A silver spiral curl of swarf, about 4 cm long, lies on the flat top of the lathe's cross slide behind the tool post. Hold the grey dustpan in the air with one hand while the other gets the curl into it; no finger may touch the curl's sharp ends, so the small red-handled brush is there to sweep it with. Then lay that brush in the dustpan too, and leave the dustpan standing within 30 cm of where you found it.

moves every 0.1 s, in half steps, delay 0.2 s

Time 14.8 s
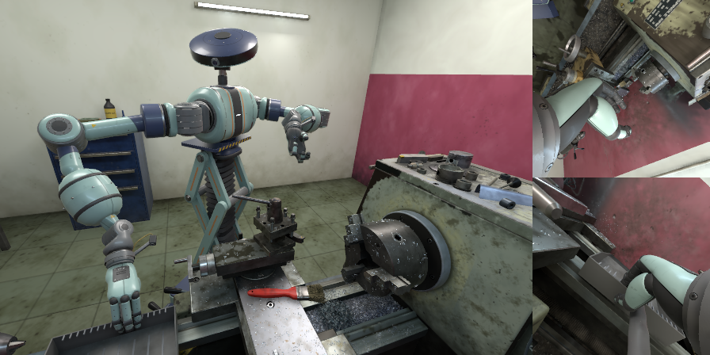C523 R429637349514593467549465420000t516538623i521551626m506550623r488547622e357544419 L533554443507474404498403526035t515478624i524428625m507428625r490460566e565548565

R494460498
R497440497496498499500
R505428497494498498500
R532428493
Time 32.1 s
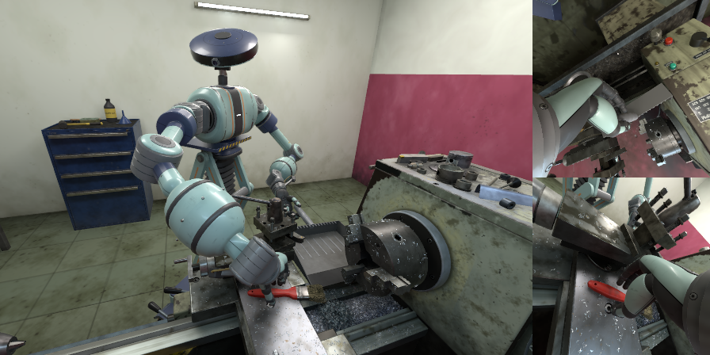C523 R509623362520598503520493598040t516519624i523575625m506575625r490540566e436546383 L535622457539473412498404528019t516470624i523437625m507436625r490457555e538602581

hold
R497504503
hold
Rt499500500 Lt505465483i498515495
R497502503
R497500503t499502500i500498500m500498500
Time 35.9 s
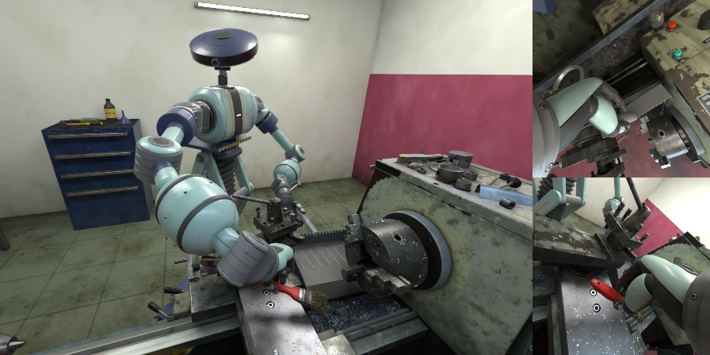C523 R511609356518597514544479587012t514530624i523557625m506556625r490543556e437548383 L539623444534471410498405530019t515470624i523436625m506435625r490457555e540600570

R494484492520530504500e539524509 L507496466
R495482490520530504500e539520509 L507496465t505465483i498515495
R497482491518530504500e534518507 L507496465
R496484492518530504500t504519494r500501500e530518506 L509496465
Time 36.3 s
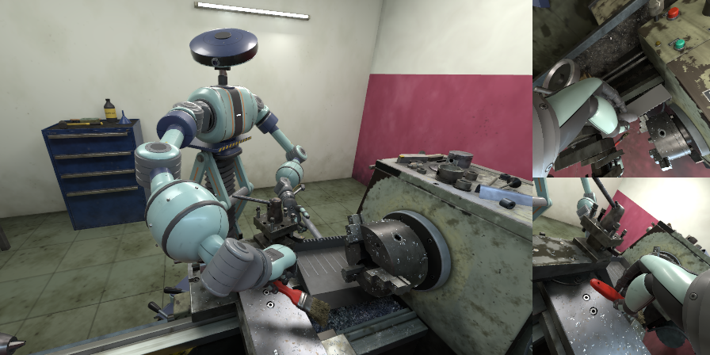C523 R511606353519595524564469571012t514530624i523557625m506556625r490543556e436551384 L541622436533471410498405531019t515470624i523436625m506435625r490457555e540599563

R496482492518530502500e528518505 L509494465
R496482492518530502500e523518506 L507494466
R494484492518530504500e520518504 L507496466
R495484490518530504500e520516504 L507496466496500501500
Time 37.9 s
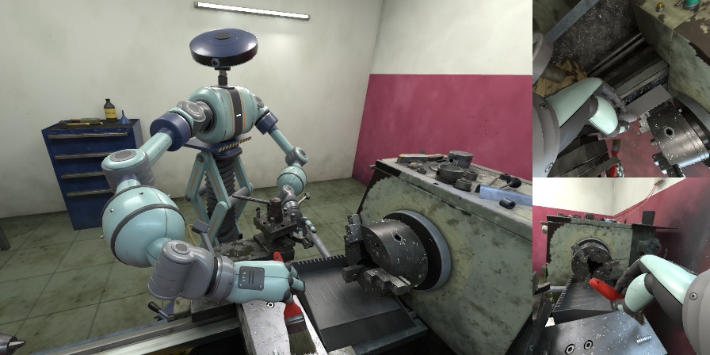C523 R513595339542577548590468472012t514530624i523557625m506556625r490543556e416555385 L542622416532471410494404529019t515470624i523436625m505435625r490457555e538596544

R497496489518530504500 L497494503
R496494488518530504500
R497494489518530504500
R496494488518530504500
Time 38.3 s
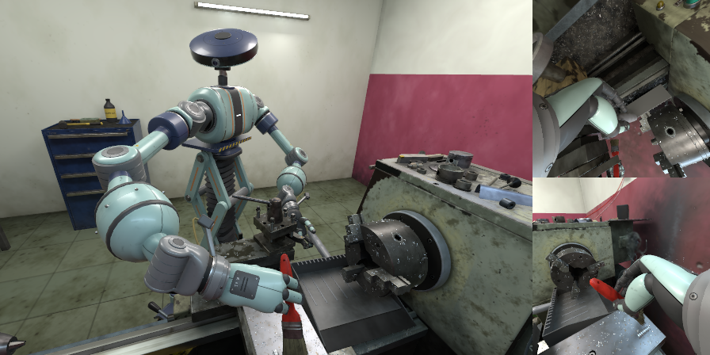C523 R514595336550572548582477448012t514530624i523557625m506556625r490543556e412553385 L542622416532471410494404529019t515470624i523436625m505435625r490457555e537596544

R496494488516530501500
R496494488516530501500
R497496489518530504500
R498494487518530504500
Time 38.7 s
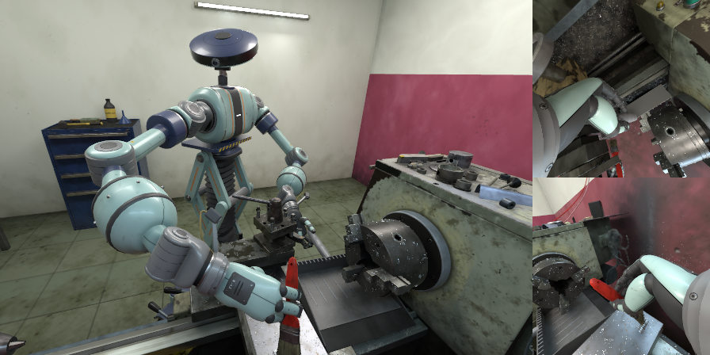C523 R515594332559567544568488428012t514530624i523557625m506556625r490543556e408550386 L542622416532471410494404529019t515470624i523436625m505435625r490457555e537596544

R498494487518530504500
R497496489520530504500
R496494488518530502500
R495494490516526501500
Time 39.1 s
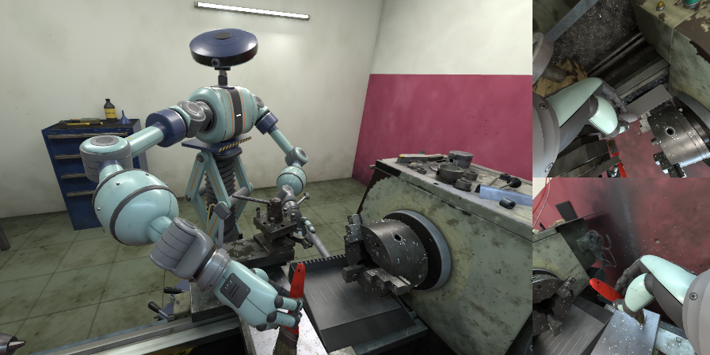C523 R516593328566564539550502413012t514530624i523557625m506556625r490543556e406547386 L542622416532471410494404529019t515470624i523436625m505435625r490457555e537596544

R496494492514520502500
R499496497508512501500
hold
hold
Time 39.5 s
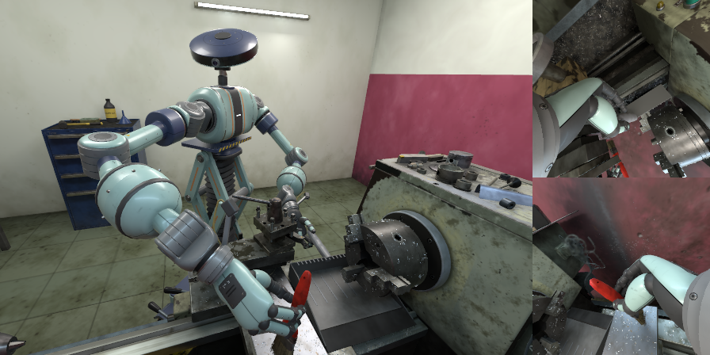C523 R516592326571561534534513407012t514530624i523557625m506556625r490543556e406546385 L542622416532471410494404529019t515470624i523436625m505435625r490457555e537596544

hold
hold
hold
R494498504 L497492501
hold
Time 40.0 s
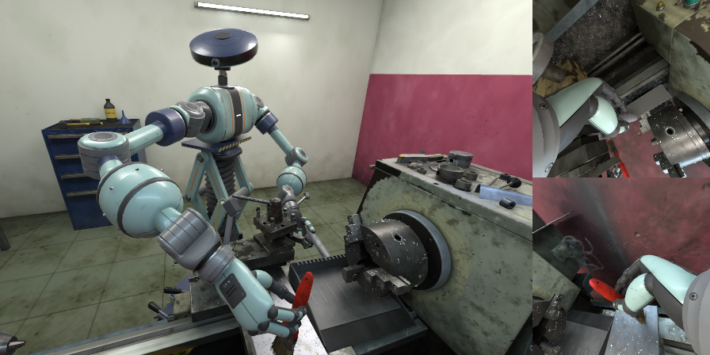C523 R516592326572561534533513407012t514530624i523557625m506556625r490543556e406546386 L542622416532471410494404529019t515470624i523436625m505435625r490457555e537596544

hold
Lt503464482
hold
hold
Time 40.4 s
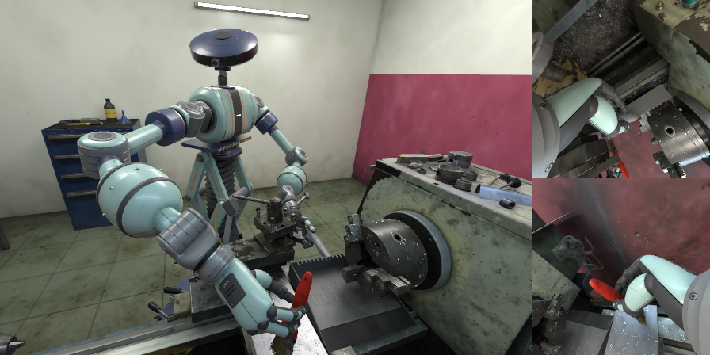C523 R516592326572561534533513407012t514530624i523557625m506556625r490543556e406546386 L542622416532471410494404529019t515470624i523436625m505435625r490457555e538596544

R486496498497500501500t503518495i498487495m500492496 L493496502
R475498492496502501500 L489496501495498496500
R470502488496502499500 L486496498
R471508486496500499500 L484496497495498496500
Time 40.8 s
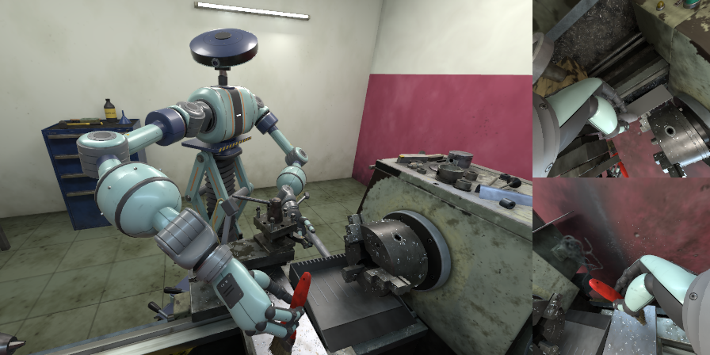C523 R514592325572562533532512406012t514529624i524556625m506556625r490543556e405545386 L541622416532471410494404529019t514470624i523436625m505435625r490457555e537597544

R480516491496500499500 L486496498
R494518500 L490496499495500496500
R506512513 L494496500
R514502521500498500500
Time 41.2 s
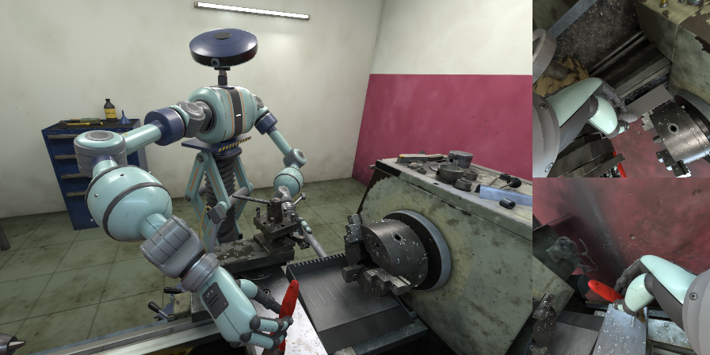C523 R510596322572562531532510406012t514529624i524556625m506556625r490543556e404546386 L538622415532470410492405529019t514470624i523436625m505435625r490457555e535598542

R517498526500496500500
R520498530500494500500e534508492
R520498530
R522494528501496498500
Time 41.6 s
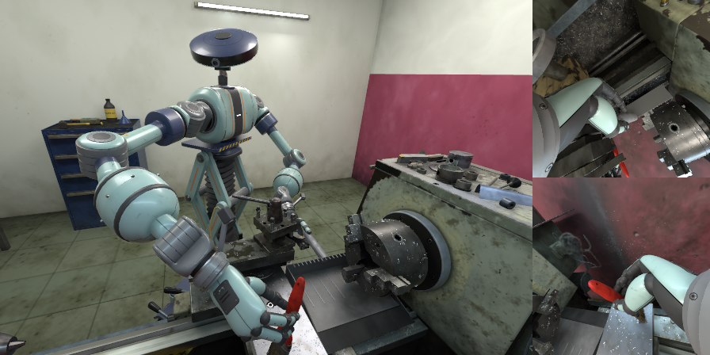C523 R515597328571562533535510407012t514529624i524556625m506556625r490543556e405546386 L538622415532470410492405529019t514470624i523436625m505435625r490457555e535598542

R520498530500494500500
R520498530
R520498530501496498500
R522498530501496498500
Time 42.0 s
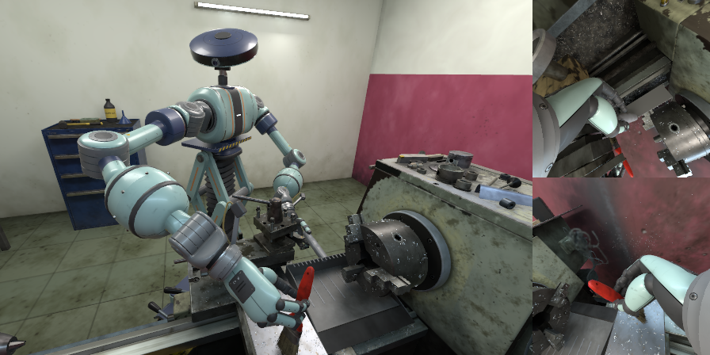C523 R520596333570562535538510408012t514529624i524556625m506556625r490543556e406546386 L538622415532470410492405529019t514470624i523436625m505435625r490457555e535598542

R520498528500496500500
R518496527500496500500
R520498528501496498500
R520498528501496498500
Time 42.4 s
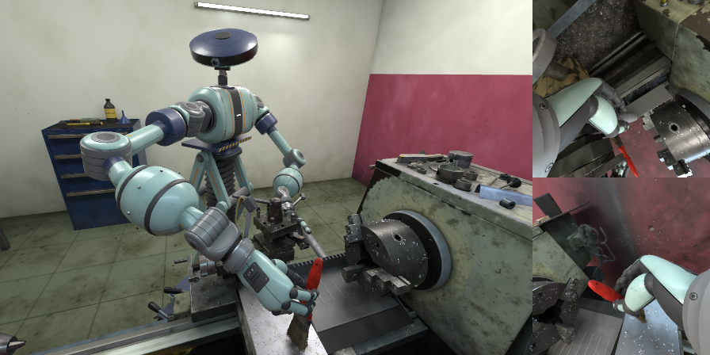C523 R525596339569562538541510409012t514529624i524556625m506556625r490543556e408546385 L538622415532470410492405529019t514470624i523436625m505435625r490457555e535598542

R518498527500496500500
R520498528500496500500t504519494
R520498528500496500500
R518496527500496500500
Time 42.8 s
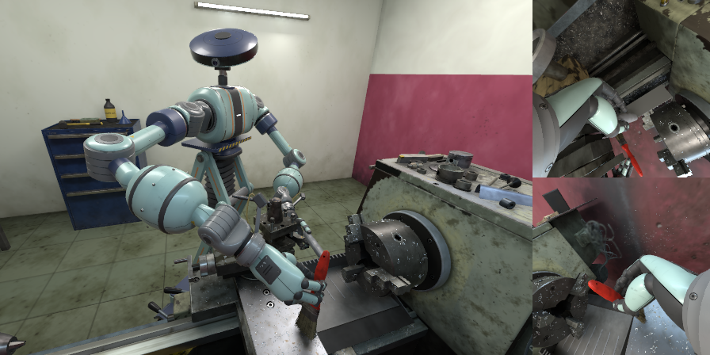C523 R530596345568561540544510411012t514529624i524556625m506556625r490543556e410547385 L538622415532470410492405529019t514470624i523436625m505435625r490457555e535598542

R518496527500496500500
R517496525501496498500
R508498515
hold
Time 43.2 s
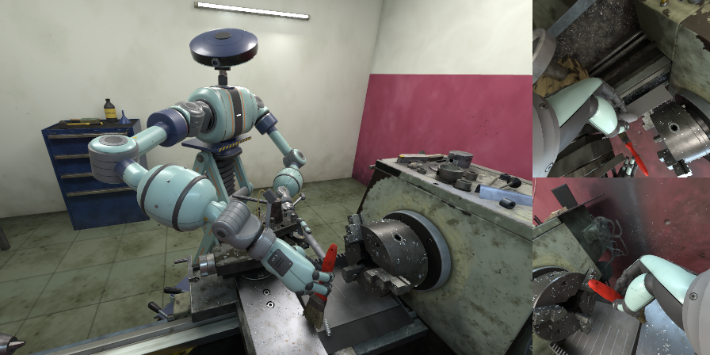C523 R535596350567561543547510412012t515529624i524556625m506556625r490543556e412548384 L538622415532470410492405529019t514470624i523436625m505435625r490457555e535598542

hold
R497496503
R497494503 L499494502
R495488503 L510494508
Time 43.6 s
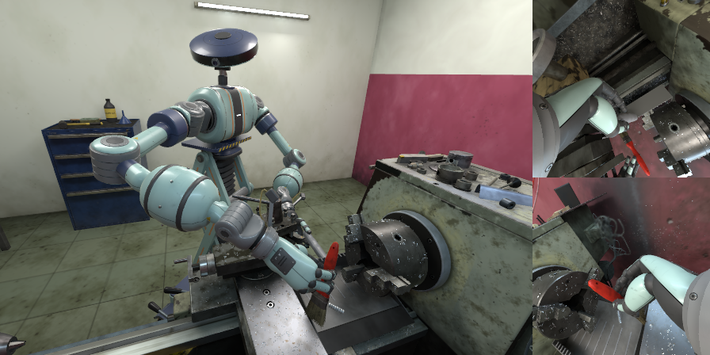C523 R535596351567561543547510412012t515529624i524556625m506556625r490543556e412548384 L538622415532470410492405529019t514470624i523436625m505435625r490457555e535598542

R491480501 L520494515496500501500
R489468501 L524494525495500503500
R487458502 L519494533495500503500
R483446501 L503494549
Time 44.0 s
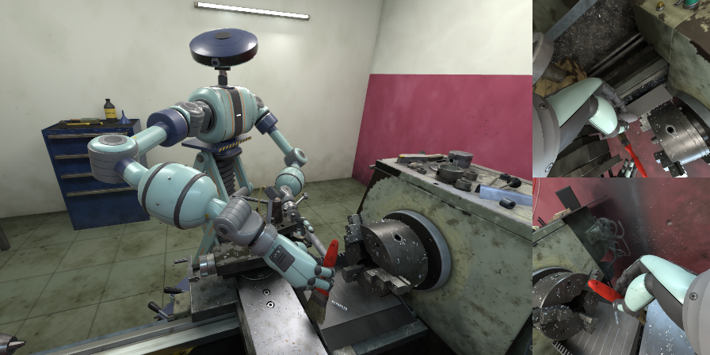C523 R534593350567561543547511412012t515529624i524556625m506556625r490543556e411547384 L542622418532470410493405529019t514470624i523436625m505435625r490457555e537597545

R479438499 L486494563
R477432499 L477496570
R479430499499500502500 L475494570
R481430500496504507500 L477494570t505465483
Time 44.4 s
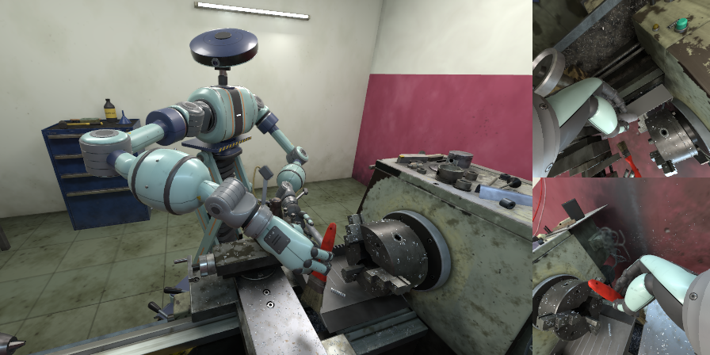C523 R531580349567561543547510412012t515529624i524556625m506556625r490543556e407543385 L541622430533471410494405529019t514470624i523436625m505435625r490457555e540599557

R484434503494506511500 L478496568
R487436506494508513500 L477498570495500496500
R489444509491510516500 L477498570
R491452510491510516500 L476496572
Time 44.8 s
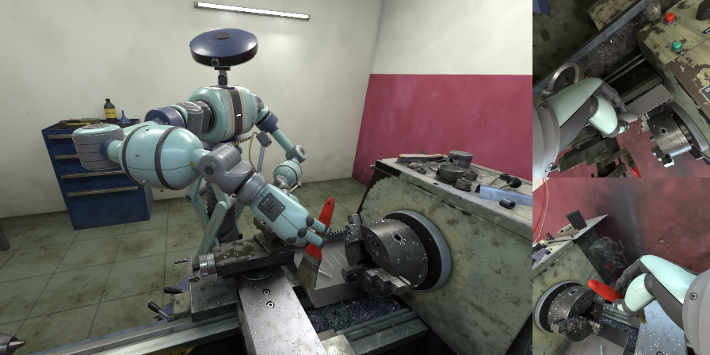C523 R527566349564567537542510410012t515529624i524556625m507556625r490543556e405540386 L536622446532470410494405529019t514470624i523436625m505435625r490457555e540600571

R495460509491510516500e545490490 L476494574492500498500e495500534
R497464510490510518500 L476494580489500496500e479504577
R499466510490510518500 L477492589485502493500
R498468512490512518500 L477484596482502492500
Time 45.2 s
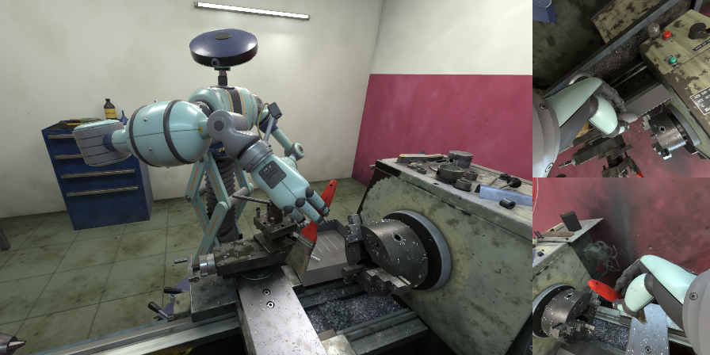C523 R526558350557578526533508406012t515529624i524556625m507556625r490543556e408538385 L532622462532468411493405531019t514470624i523436625m505435625r490457555e537601587

R498474512490512518500 L478480594480502489500
R498472512490510518500 L477468589478502489500
R499472510490510518500 L481454576475504487500
R497470510490512518500 L486434542475504487500
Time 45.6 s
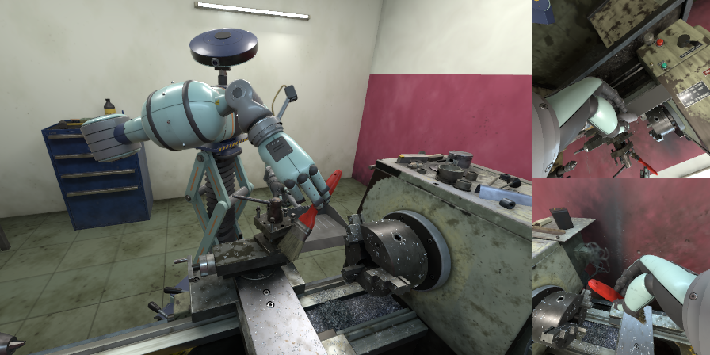C523 R526552351548587515524504403012t515529624i524556625m507556625r490543556e415535384 L527617483529457414488410542019t514470624i523436625m505435625r490457555e529599610

R497472510490512518500t504519494i497487494m499492495 L492416504475502487500
R501474511492510518500 L499408472476500490500e523504468
R501476509492510518500e572490498 L502410456479500493500e534510446
R503476511490510518500t500509497i499497499m500498500e571490500 L505414445484502497500e540508435
